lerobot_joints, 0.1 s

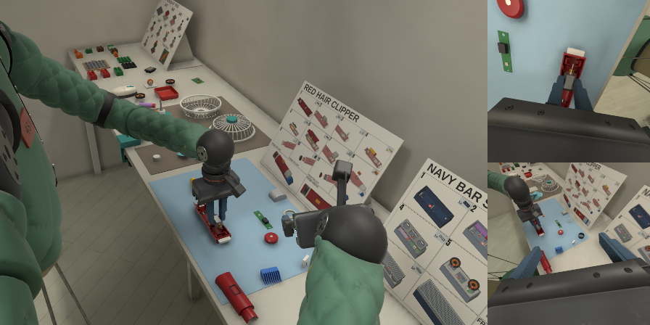R joints 9 70 -15 135 -89 44 -33, 578 -247 300, 38 76 -52, 92 -35 15, 110. L joints 37 40 -64 126 -129 101 -16, 528 104 51, 0 0 -100, -100 -4 0, 20. Torso joints 757. Camera 189 -717 785, 38 75 -54, 90 -43 3
{"right_j1.pos": 8.7, "right_j2.pos": 70.0, "right_j3.pos": -15.2, "right_j4.pos": 135.4, "right_j5.pos": -89.2, "right_j6.pos": 43.8, "right_j7.pos": -32.9, "right_grip.pos": 100, "left_j1.pos": 36.7, "left_j2.pos": 40.2, "left_j3.pos": -63.8, "left_j4.pos": 126.0, "left_j5.pos": -129.2, "left_j6.pos": 101.4, "left_j7.pos": -15.6, "left_grip.pos": 19, "t1.pos": 757.4}

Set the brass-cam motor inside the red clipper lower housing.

{"right_j1.pos": 8.7, "right_j2.pos": 70.0, "right_j3.pos": -15.2, "right_j4.pos": 135.4, "right_j5.pos": -89.2, "right_j6.pos": 43.8, "right_j7.pos": -32.9, "right_grip.pos": 100, "left_j1.pos": 36.5, "left_j2.pos": 40.3, "left_j3.pos": -64.0, "left_j4.pos": 125.7, "left_j5.pos": -129.6, "left_j6.pos": 100.9, "left_j7.pos": -15.8, "left_grip.pos": 15, "t1.pos": 757.4}
